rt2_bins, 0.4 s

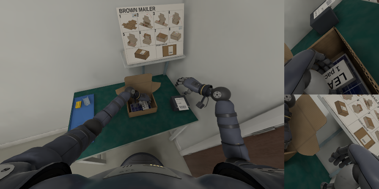R 543 -256 996, 46 16 -87, 63 63 45, 50, tips 15 14 125, 21 79 126, 4 79 125, -12 80 122, -28 82 109. L 552 -25 778, 2 -3 -100, -23 97 -3, 46, tips 15 -13 124, 21 -75 126, 4 -74 126, -13 -74 122, -27 -69 109. Base. Head 0 52. Camera 124 0 1469, 62 0 -79, 0 -100 0

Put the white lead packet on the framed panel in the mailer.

0 128 128 128 128 128 128 122 128 128 128 128 128 128 128 128 128 128 128 128 128 128 128 128 129 131 128 128 128 82 128 136 128 128 118 128 128 118 128 128 119 128 128 116 128 128 128 128 128 128
